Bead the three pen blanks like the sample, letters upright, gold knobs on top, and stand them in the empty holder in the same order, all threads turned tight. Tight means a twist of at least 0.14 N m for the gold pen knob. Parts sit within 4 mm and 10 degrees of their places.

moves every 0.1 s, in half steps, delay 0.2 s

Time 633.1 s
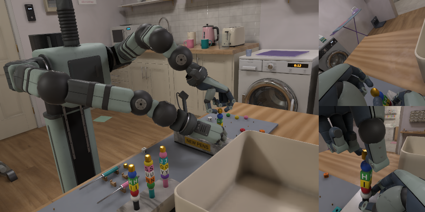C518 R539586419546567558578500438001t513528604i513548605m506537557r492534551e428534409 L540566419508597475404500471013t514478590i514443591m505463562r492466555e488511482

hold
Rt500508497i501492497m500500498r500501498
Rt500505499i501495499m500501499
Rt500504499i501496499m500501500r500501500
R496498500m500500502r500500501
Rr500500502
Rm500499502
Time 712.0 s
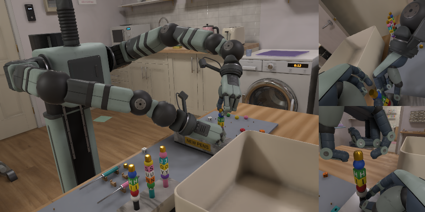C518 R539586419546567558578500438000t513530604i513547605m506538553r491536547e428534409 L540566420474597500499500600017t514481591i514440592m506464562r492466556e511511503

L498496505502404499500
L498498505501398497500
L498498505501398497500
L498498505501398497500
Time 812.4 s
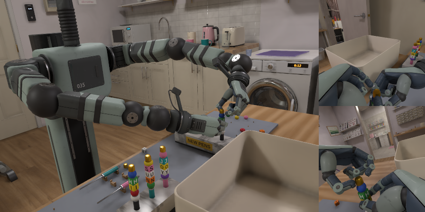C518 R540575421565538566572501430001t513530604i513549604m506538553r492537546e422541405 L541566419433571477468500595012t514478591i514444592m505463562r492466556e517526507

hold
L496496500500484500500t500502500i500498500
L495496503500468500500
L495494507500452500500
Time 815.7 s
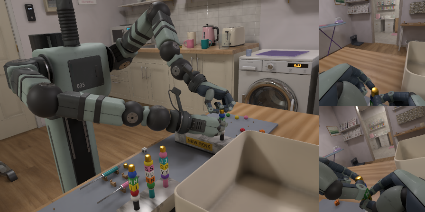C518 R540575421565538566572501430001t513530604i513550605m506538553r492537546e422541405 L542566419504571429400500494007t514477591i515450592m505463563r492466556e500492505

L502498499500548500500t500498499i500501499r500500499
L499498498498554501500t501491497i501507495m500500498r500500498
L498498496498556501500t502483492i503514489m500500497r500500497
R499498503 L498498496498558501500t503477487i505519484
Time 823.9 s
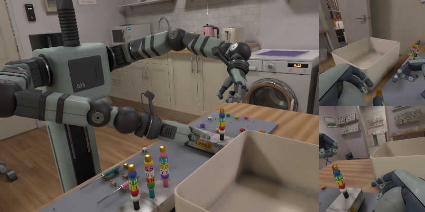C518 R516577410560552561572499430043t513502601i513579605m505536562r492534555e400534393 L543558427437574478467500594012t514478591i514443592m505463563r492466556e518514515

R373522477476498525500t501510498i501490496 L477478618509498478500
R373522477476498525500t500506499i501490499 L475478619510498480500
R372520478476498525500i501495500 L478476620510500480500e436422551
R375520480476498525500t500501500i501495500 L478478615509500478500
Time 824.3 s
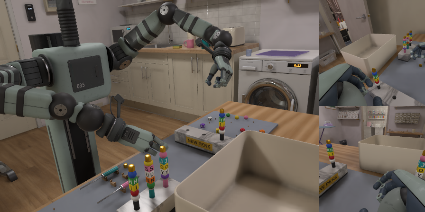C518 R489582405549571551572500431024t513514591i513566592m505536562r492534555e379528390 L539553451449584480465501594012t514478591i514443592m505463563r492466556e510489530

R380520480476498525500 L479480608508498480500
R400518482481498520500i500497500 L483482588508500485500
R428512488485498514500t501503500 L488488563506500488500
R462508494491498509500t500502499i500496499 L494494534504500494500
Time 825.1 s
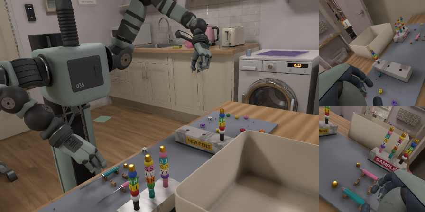C518 R452589397529591531574500433014t514520590i514556591m505536562r492534555e352526395 L533547484468594486463501593012t514478591i514443592m505463563r492466556e489470545

L496498502
hold
hold
L500500500
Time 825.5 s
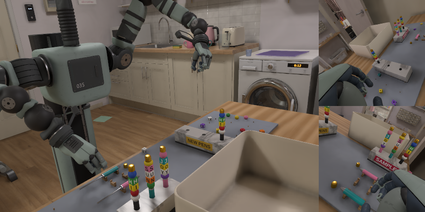C518 R452589397529591531574500433014t514521591i514558592m505536562r492534555e352526395 L533547484468594487463501593012t514478591i514443592m505463563r492466556e489470545

R501500502 L503500501
L503500501
hold
hold
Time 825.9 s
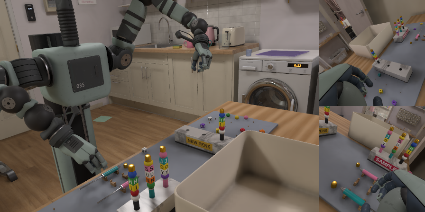C518 R452589397529591531574500433014t514521591i514558592m505536562r492534555e352526395 L534547484468594487463501593012t514478591i514443592m505463563r492466556e489470545

R498498501
R501500502
R512510507500502500500
R522522514
R521528512
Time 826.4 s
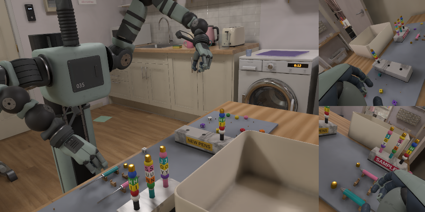C518 R453590397529591531574500432014t514521591i514558592m505536562r492534555e353526395 L534547484468594487463501593012t514478591i514443592m505463563r492466556e490470545

R511528508500502500500e521514492
R502526504
R498524501
R498512501
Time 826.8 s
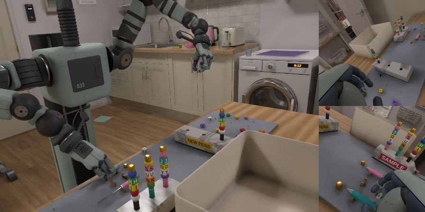C518 R456596399529591531573501431014t514521591i514558592m505536562r492534555e358527393 L534547484468594487463501593012t514478591i514443592m505463563r492466556e490470545

hold
hold
Rt500502500i500498500
Rt501505500i501495500
hold
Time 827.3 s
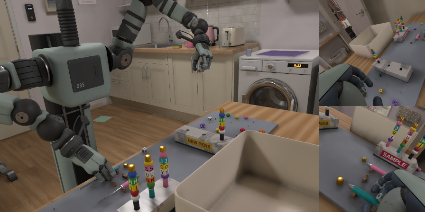C518 R456598399529591531573500431014t514521591i514558592m505536562r492534555e359529393 L534547484468594487463501593012t514478591i514443592m505463563r492466556e490470545

Ri501495500
Rt500502500i500495500
Ri500495500
Rt500502500i500495500
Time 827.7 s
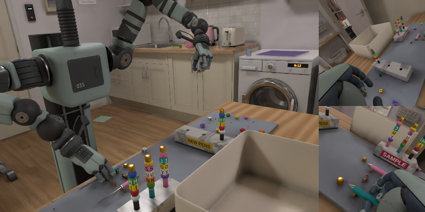C518 R456598399529591531573500431006t515525591i515552592m505536562r492534555e358529393 L534547484468594487463501593012t514478591i514443592m505463563r492466556e490470545

Rt500503500i501495500
Rt500503500i500500499
Rt500500499i500498499
Rt500502498i500496497m500500499r500500499
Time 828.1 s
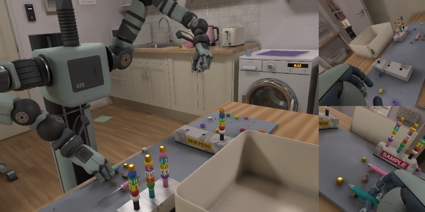C518 R456598399529591531573500431002t515527591i515548593m505536562r492534555e358529393 L534547484468594487463501593012t514478591i514443592m505463563r492466556e490470545

Rt500504497i501493497m500500497r500500497
hold
R498500501t500505498m500500497
Rm500500497r500500498
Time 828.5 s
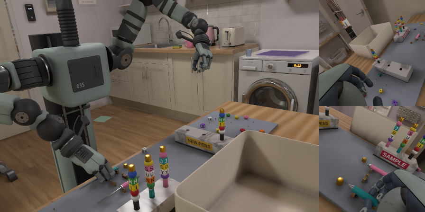C518 R456598399529591531573500431001t515528590i515547591m505536560r492534553e359529393 L534547484468594487463501593012t514478591i514443592m505463563r492466556e490470545

Rr500500498
Ri501494497m500500497r500500498
R499498503t501505498r500500498
R499486503
R499472503m500500498r500500498
R504452505496498500500
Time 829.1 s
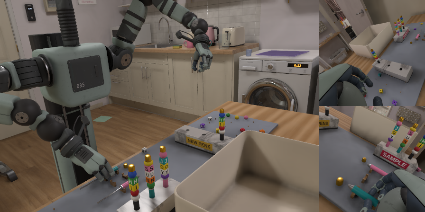C518 R456598399529591531573500431001t515528590i515547592m505537556r492534550e359529393 L534547484468594487463501593012t514478591i514443592m505463563r492466556e490470545

R517436507491494500500
R544426521475484503500m500501499r500501499
R567426534457476507500
R585432543449472509500e620432500
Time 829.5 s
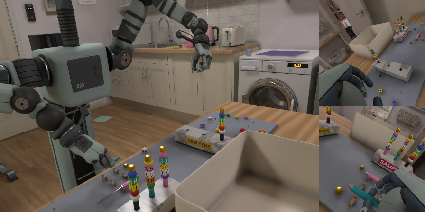C518 R458589400528591529574498433001t515528590i515547592m505537554r492534548e359524393 L534547484468594487463501593012t514478591i514443592m505463563r492466556e490470545

R591442547446470508500
R589460546444468509500r500501499
R583474544443468510500
R583486544440466509500
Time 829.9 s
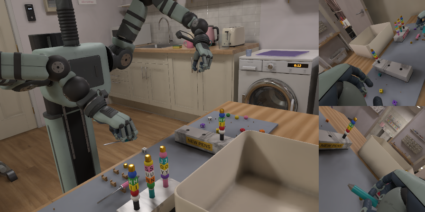C518 R474576407520598501586482453002t515528590i515547592m505537553r492535548e382511394 L534547484468594487463500593012t514478591i514443592m505463563r492466556e490470545

R587496547440466509500e616482553
R591502547440466509500e614494561
R592504549440466509500e605500567
R591504547442466508500
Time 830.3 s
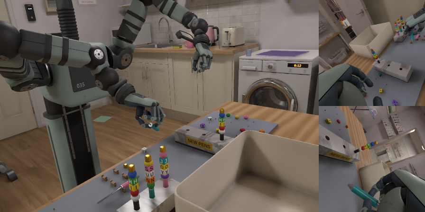C518 R493572415518591463596475485002t515528590i515547592m505537553r492536547e408502404 L534547484468594487463501593012t514478591i514443592m505463563r492466556e490470545

R589508546440466509500
R588512544440464509500
R585514543444466507500
R572512534453472505500
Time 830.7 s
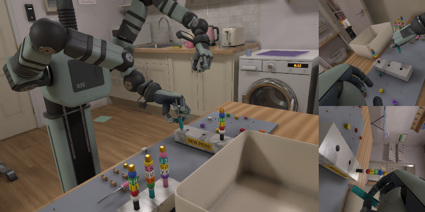C518 R513573424526569433597483520002t515528590i515547592m505537553r492536547e429503420 L534547484468594487463501593012t514478591i514443592m505463563r492466556e490470545

R552510524466480503500
R526504512481488502500
hold
hold
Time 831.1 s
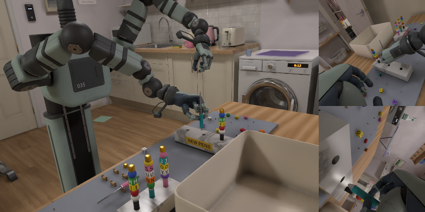C518 R530575431539544419590498543002t515528590i515547592m505537553r492536547e441506435 L534547484468594487463501593012t514478591i514443592m505463563r492466556e489470545

hold
hold
hold
Re499506494
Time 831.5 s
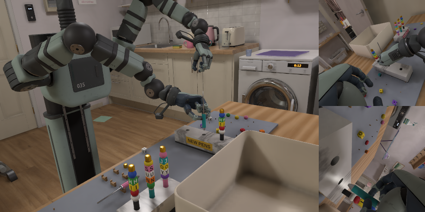C518 R531575432540542419589500545002t515528590i515547592m505537553r492536547e441506436 L534547484468594487463501593012t514478591i514443592m505463563r492466556e489470545

R495498498
hold
R496498500
hold
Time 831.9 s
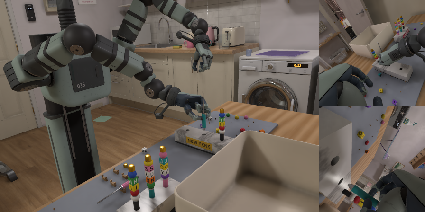C518 R531575432540543419589500545002t515528590i515547592m505537553r492536547e441506435 L534547484468594487463501593012t514478591i514443592m505463563r492466556e489470545

hold
R497506499497500499500
R497514499495500498500
R497518499
R497518499
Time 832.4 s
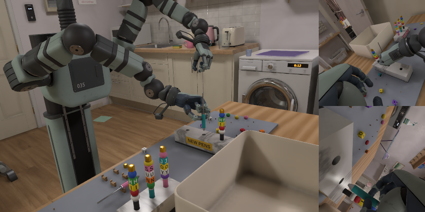C518 R530576432540542419589500545002t515528590i515547592m505537553r492536547e441507435 L534547484468594487463501593012t514478591i514443592m505463563r492466556e489470545

R497518499e505518496
R496520502e504524489
R496524500e504526489
R497524499e505528491
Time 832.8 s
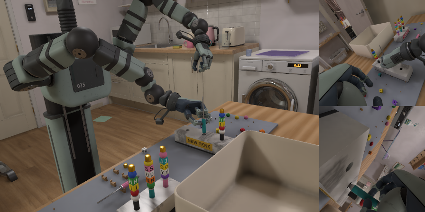C518 R530580431541540418589501545002t515528590i515547592m505537553r492536547e442510435 L534547484468594487463501593012t514478591i514443592m505463563r492466556e489470545

R497526499e505524496
R498524501e506522499
R496514502e505514502
hold
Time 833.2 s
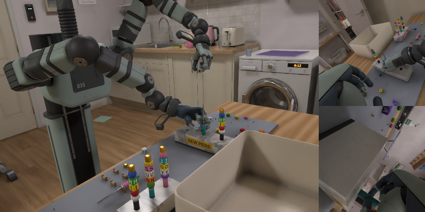C518 R530586431541541418590501545002t515528590i515547592m505537553r492536547e443515433 L534547484468594487463501593012t514478591i514443592m505463563r492466556e489470545

R497498499
hold
Rt500504498i501496498
Rt500501499i500499499
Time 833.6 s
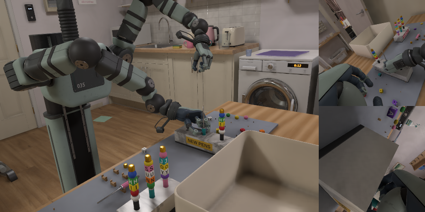C518 R530587431541540418589500545002t515528590i515547592m505537553r492536547e444516434 L534547484468594487463501593012t514478591i514443592m505463563r492466556e489470545

Rt500499500i500501500
hold
Rt500499500i500501500
Rt500499500i500501500
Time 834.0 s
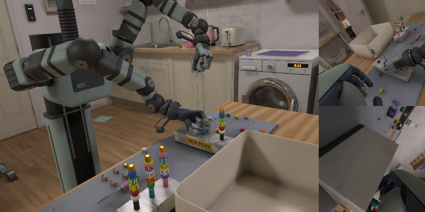C518 R530587431541540418589500545003t515527590i515548592m505537553r492536547e444516434 L534547484468594487463501593012t514478591i514443592m505463563r492466556e489470545

Rt500496500i499503500
Rt500493501i499508499m500499503r500499502
Rt499494500i499508499m500500505r500498505
Rt499497500i499506500m500500505r500498506
